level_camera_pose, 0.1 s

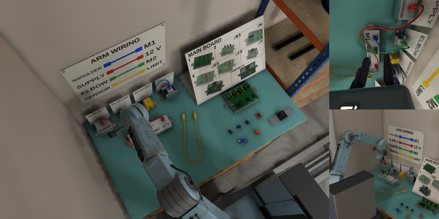R -157 1122 383, -20 96 17, -70 -26 67, 32. Base. Camera 1306, -1 93 38, 100 1 0
R461781346480596517430474567032 B500500500

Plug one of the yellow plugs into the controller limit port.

R470780348465591522466466588032
